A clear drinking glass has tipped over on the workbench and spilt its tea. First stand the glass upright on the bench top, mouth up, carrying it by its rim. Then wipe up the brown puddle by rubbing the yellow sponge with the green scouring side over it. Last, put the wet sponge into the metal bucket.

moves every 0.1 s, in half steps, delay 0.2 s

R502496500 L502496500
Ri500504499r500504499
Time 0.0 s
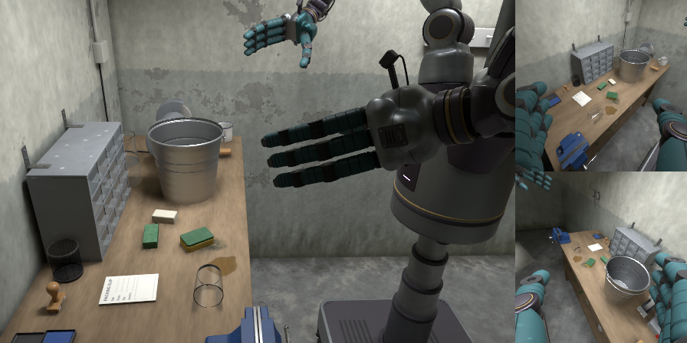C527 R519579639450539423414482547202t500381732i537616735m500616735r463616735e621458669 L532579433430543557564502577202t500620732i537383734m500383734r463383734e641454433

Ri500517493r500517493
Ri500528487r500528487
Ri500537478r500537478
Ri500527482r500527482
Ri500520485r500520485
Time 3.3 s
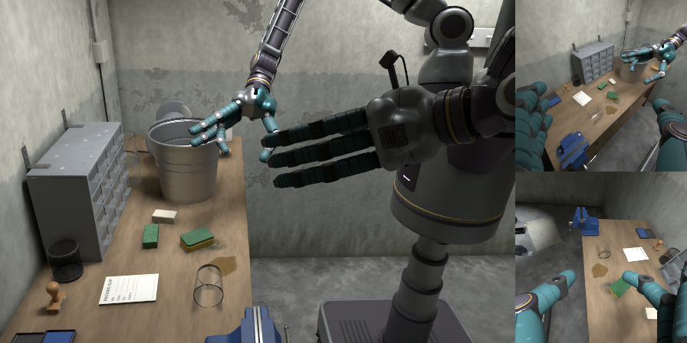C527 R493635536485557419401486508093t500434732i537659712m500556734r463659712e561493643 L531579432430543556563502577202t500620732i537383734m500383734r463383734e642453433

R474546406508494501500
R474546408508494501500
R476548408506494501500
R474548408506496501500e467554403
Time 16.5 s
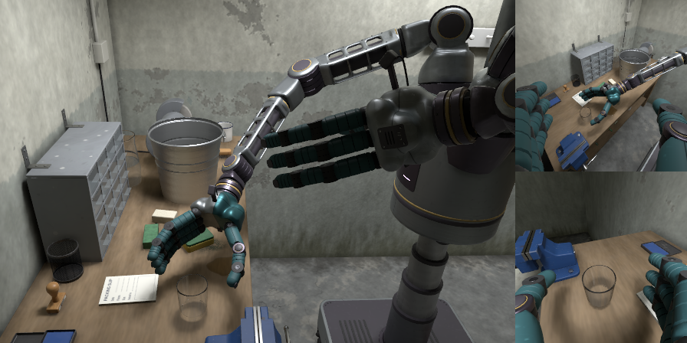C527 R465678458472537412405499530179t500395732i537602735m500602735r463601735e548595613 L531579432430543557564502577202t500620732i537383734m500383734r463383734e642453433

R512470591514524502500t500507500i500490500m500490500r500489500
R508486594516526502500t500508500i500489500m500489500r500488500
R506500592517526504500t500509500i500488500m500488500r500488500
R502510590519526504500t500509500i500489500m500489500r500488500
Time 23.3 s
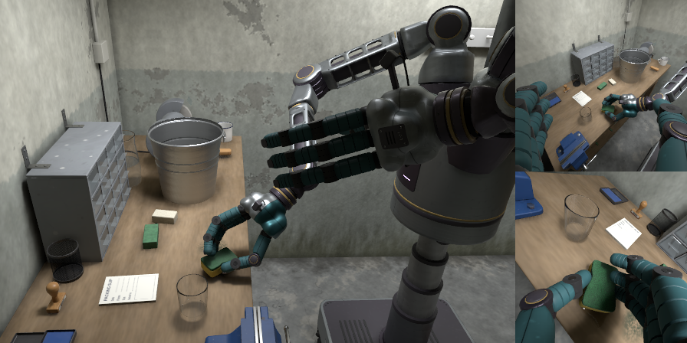C527 R480697488430558459431462562035t500466732i537529734m500529734r463533735e554604626 L532579432430543557564502577202t500620732i537383734m500383734r463383734e642453433

R502506500e497498492
R502516500e495494487
R502518500498498500500e492490485
R508514499e492490485
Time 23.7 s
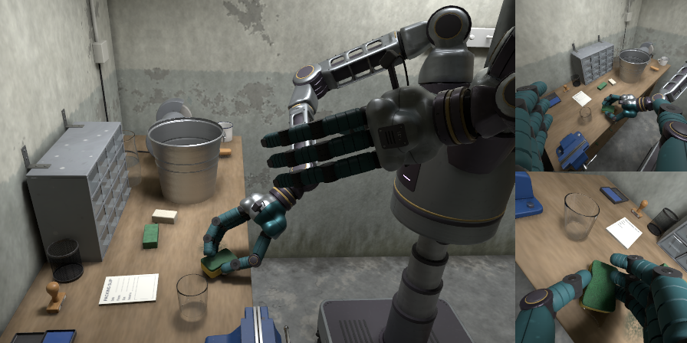C527 R480698488430558458431462562035t500466733i537529734m500529734r463533735e554603626 L532579432430543557564502577202t500620732i537383734m500383734r463383734e642453433

R523504491e494498483
R540500484502500498500r500496499e500510480
R547500491e503512492
R541498508
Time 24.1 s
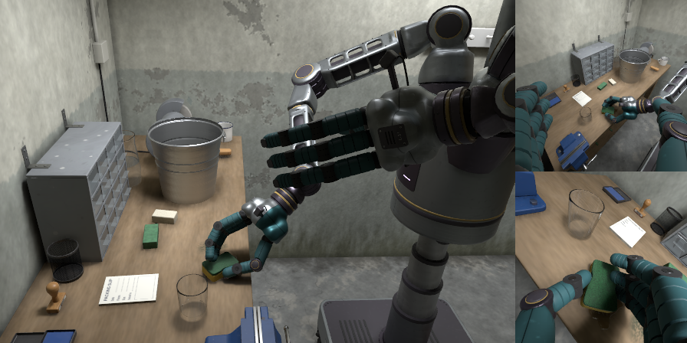C527 R482701486430558457431462562035t500466732i537529734m500529734r463534735e553602624 L531579432430543557564502577202t500620732i537383734m500383734r463383734e641453433

R526498533
R509498549
R490498559
R474500559
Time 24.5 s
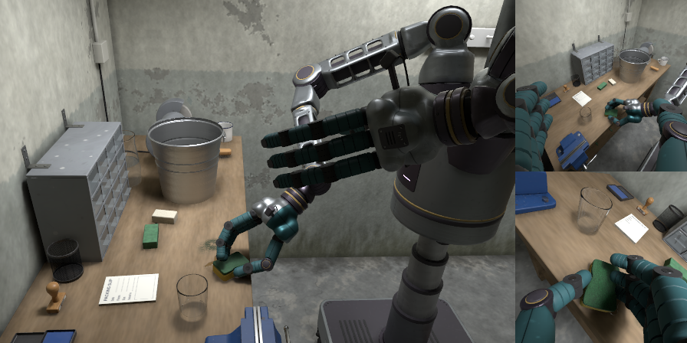C527 R489701489431558458431462562035t500466732i537529734m500530734r463534735e553603625 L532579432430543557564502577202t500620732i537383734m500383734r463383734e642453433

R461498551
R456498537e502490520
R457498515e498494500
R463498494e492496479
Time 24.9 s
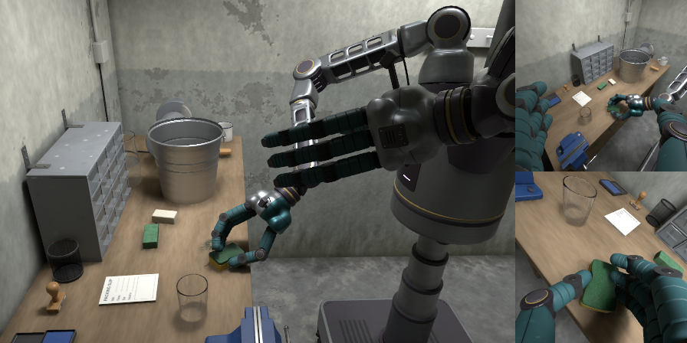C527 R483701499431558457431463562035t500466732i537529734m500529734r463534735e554600634 L532579432430543557564502577202t500620732i537383734m500383734r463383734e642453433

R479498470
R495498456
R514496446
R530496444
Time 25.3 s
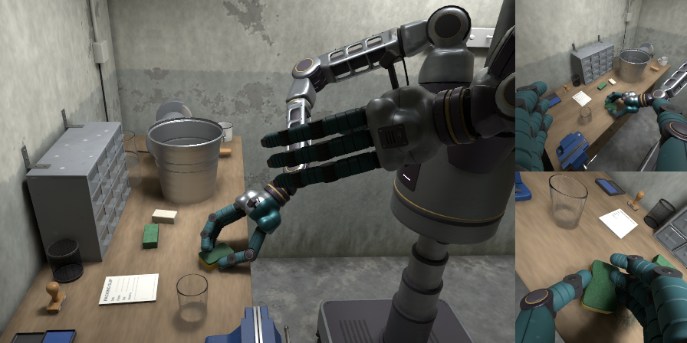C527 R476701496431559458430463562035t500466732i537529734m500529734r463534735e553598632 L531579432430543557564502577202t500620732i537383734m500383734r463383734e641453433

R543496451
R549498467e507526475
R549496489
R543498509498500500500
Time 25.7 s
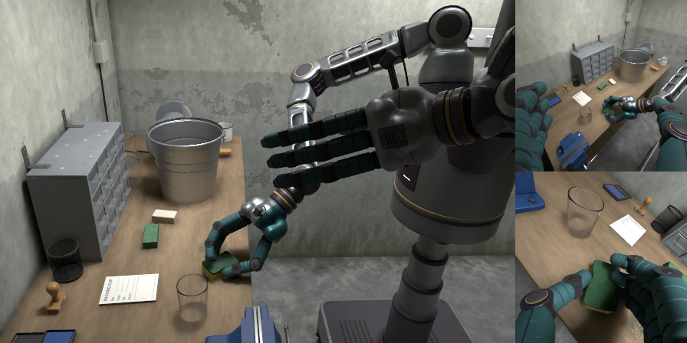C527 R482701486431559458431462562035t500466732i537529734m500530734r463534735e551600623 L531579432430543557564502577202t500620732i537383734m500383734r463383734e641453433

R528498531
R511498547
R490498559
R478496561
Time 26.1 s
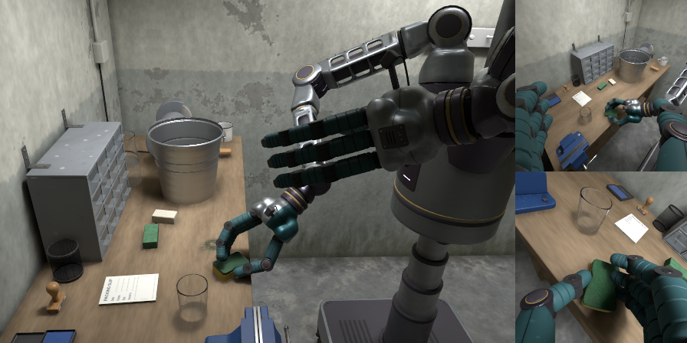C527 R489701489430558458431462562035t500466732i537529734m500530734r463534735e553603625 L532579432430543557564502577202t500620732i537383734m500383734r463383734e642453433

R475482551e503480542
R482466540
R484444538502500496500
R482428542503500494500
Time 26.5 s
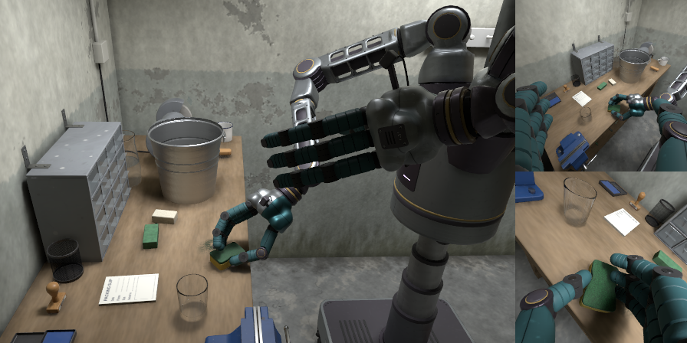C527 R485699500431558458431463562035t500466732i537529734m500530734r463534735e554600635 L531579432430543557564502577202t500620732i537383734m500383734r463383734e642453433

R479416547507500489500e473396529
R479414549509500487500e470376521
R479414547510500485500e471366511
R481420544511500487500e479374508
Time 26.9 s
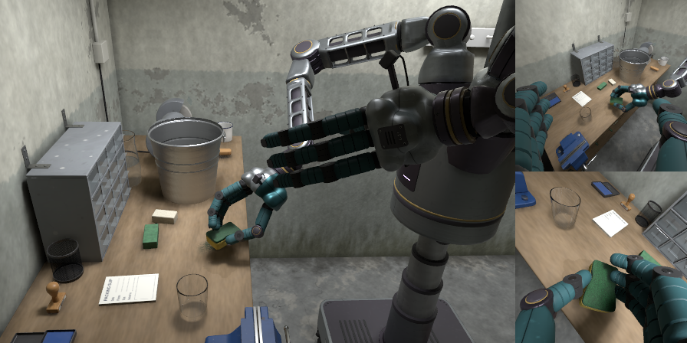C527 R481685509434563459429465561035t500466732i537529734m500530734r463534735e551584643 L531579432430543557564502577202t500620732i537383734m500383734r463383734e641453433

R484434540509500489500
R489450531505500491500
R494470517
R499486506
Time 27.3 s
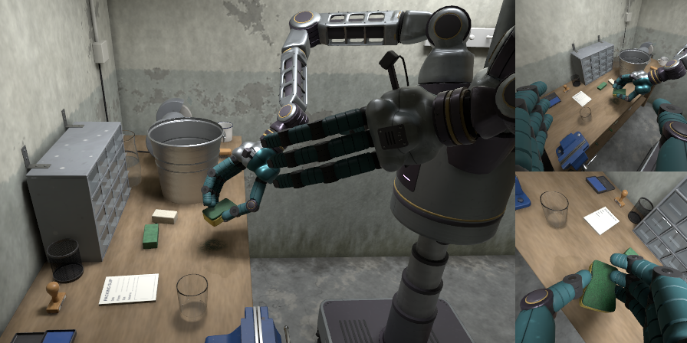C527 R477671517440571463426468559035t500466732i537529734m500530734r463534735e547560647 L531579432430543557564502577202t500620732i537383734m500383734r463383734e641453433

hold
hold
R496474515502502498500
R491450529503506494500e500442504 Le495504494
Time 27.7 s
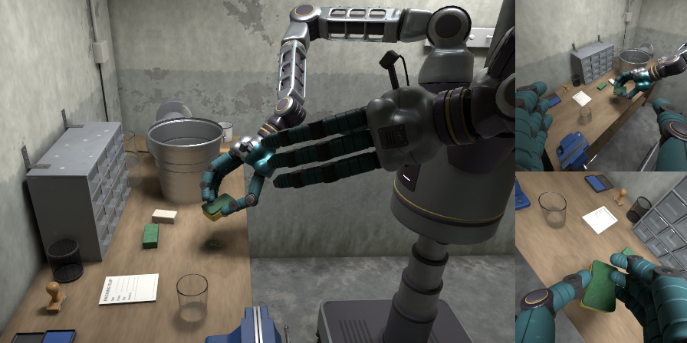C527 R477668518441572463426468559035t500466732i537529734m500530734r463534735e547554647 L531579432430543557564502577202t500620732i537383734m500383734r463383734e642453433

R482424542505508489500e505408506
R481414548506508485500
R476406557506510481500
R472404561508514479500e519368490
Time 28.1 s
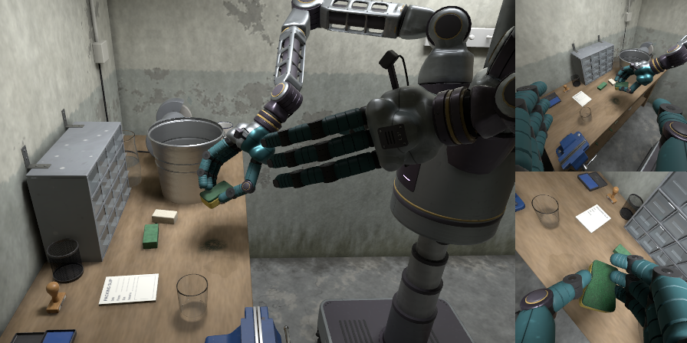C527 R474658525443575467427470561035t500466733i537529734m500530734r463534735e548544648 L531579432430543557564502577202t500620732i537383734m500383734r463383734e642453433

R469406566510514477500e521386486
R467408568510514477500e523404487
R464414574510516477500e521428492
R462420579510516479500e516454496
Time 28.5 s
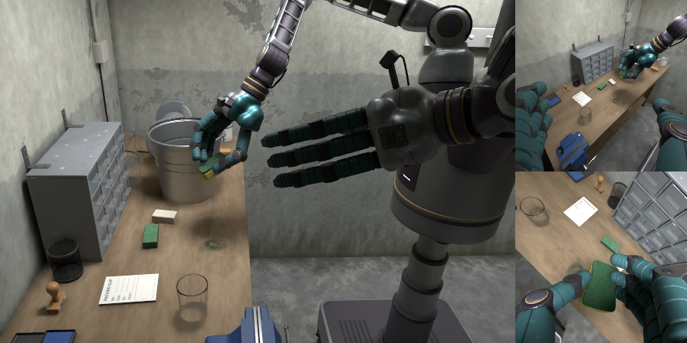C527 R468639537452584476429478567035t500466733i537529734m500530734r463534735e552518648 L531579432430543557564502577202t500620732i537383734m500383734r463383734e642453433

R461428585510516479500e510476501
R459436589508514479500
R456450593508514479500
R454460598508514481500
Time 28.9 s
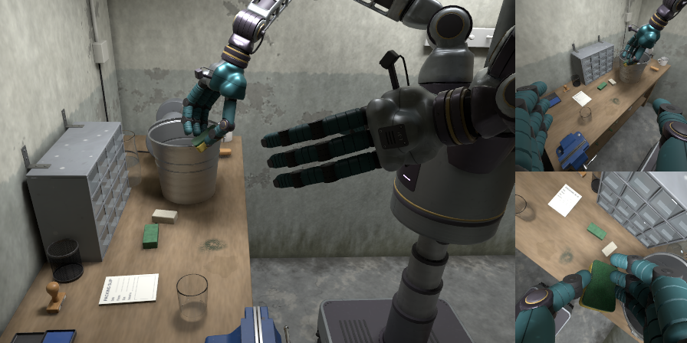C527 R461626552462591485433484572035t500466733i537529734m500530734r463534735e557506649 L532579432430543557564502577202t500620732i537383734m500383734r463383734e642453433

R453476602508514483500
R453488604508514485500
R453502604506512485500
R453512604507512487500
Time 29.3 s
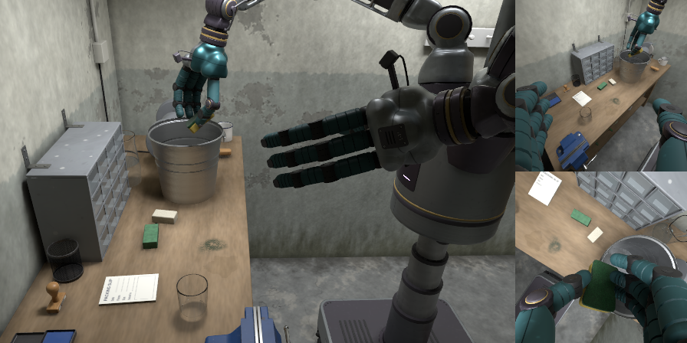C527 R451618574476597492439491579035t500466733i537529734m500530734r463534735e557507650 L531579432430543557563502577202t500620732i537383734m500383734r463383734e642453433

R457524599507510491500
R459528589507508493500
R470528574
R478522555
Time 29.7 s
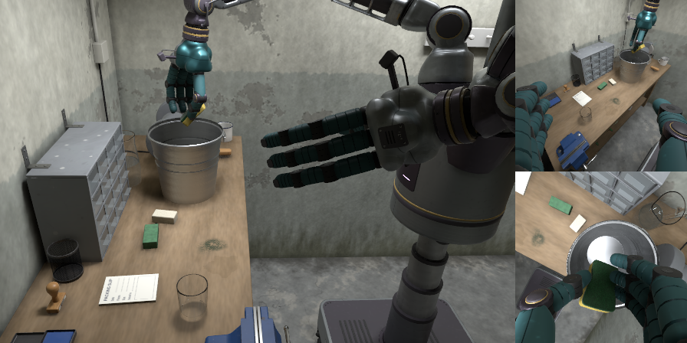C527 R441621595486599496444495582035t500466733i537529734m500530734r463534735e553515648 L531579432430543556563502577202t500620732i537383734m500383734r463383734e642453433

R489512531
R499502512502502504500
hold
hold
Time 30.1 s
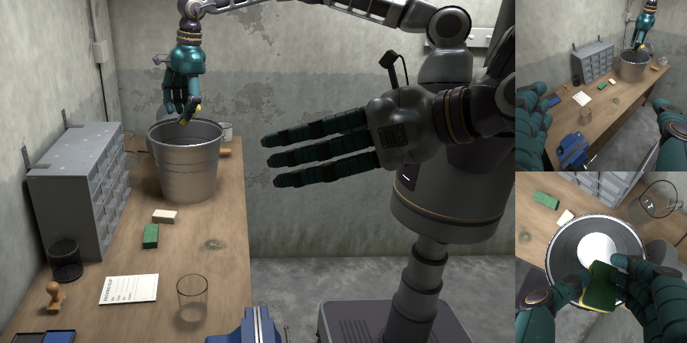C527 R437626604487599498445495583035t500466733i537529734m500530734r463534735e551521648 L531579432430543557564502577202t500620732i537383734m500383734r463383734e642453433

R502496502502500502500
R502500502
R500518498
R499538494
